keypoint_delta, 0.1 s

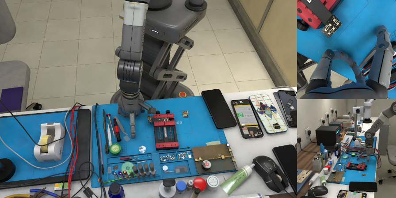R -53 753 492, -3 100 -4, -99 -3 -12, 0, tips 0 -3 112, 84 0 117, 0 5 113, -78 0 121. Camera 1507, 1 80 60, 100 -1 0

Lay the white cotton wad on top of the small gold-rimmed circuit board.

R500493500501501501501501501t500515486i496500502m500476479r501500500
